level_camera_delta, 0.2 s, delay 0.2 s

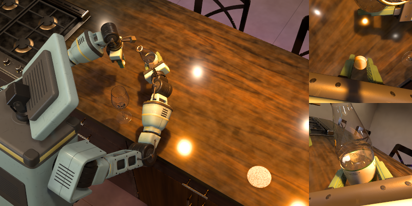R -104 1560 1331, -22 14 97, 84 -48 26, 59. L -244 1551 1307, 13 99 4, -4 5 -100, 30. Camera 2600, -5 82 57, 100 6 0

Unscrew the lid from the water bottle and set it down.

R500500500500500500494 L476588495495500515494
